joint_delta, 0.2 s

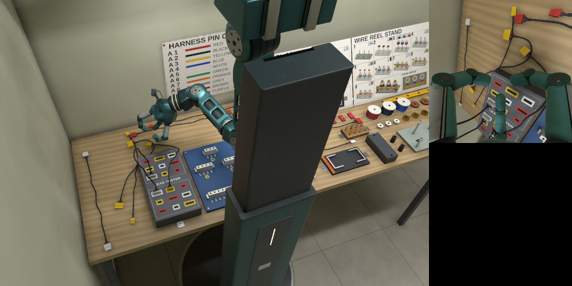R joints -13 -10 104 68 -65 107, 353 232 911, 10 52 -85, -26 -81 -52, 35, tips 0 -26 137, 22 13 136, -22 13 136. Torso joints 794. Base. Camera -611 385 1924, 61 -26 -75, -37 -93 2

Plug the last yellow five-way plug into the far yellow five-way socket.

R484525390491592446500t500500500i501500500m500500500 B500500500
